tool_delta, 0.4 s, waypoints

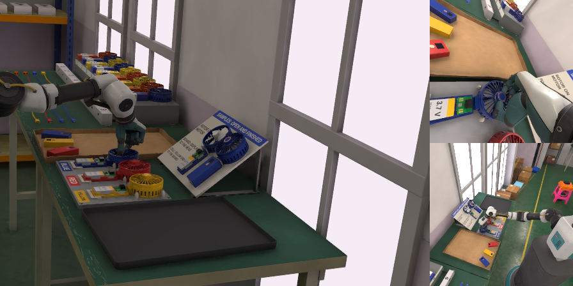R -222 595 1844, 0 100 0, 23 0 97, 11, tips 17 29 106, 18 64 107, 6 45 63, -11 43 56, -22 41 51. Base. Camera 645, 3 28 96, 100 -9 0

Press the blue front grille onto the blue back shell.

R500500495500500499510t499493500i499507500m500499505r500500503l501499504 B500500500
